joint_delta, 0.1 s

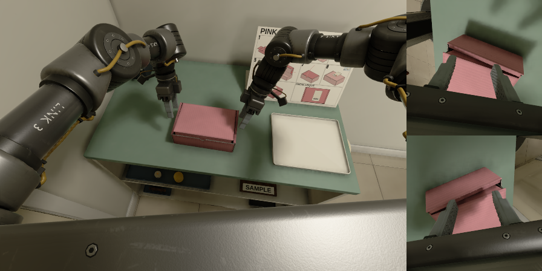R joints 84 26 -111 79 -60 22 71, 516 -176 124, -26 31 -91, -92 22 34, 58. L joints 85 -13 -146 33 -60 60 43, 579 83 126, -36 -6 -93, 91 -22 -34, 58. Torso joints 831. Base. Camera 116 -5 730, 49 -3 -87, -6 -100 0

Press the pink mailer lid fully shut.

R502502501515502482505500 L506519551529479443487500 B500500500
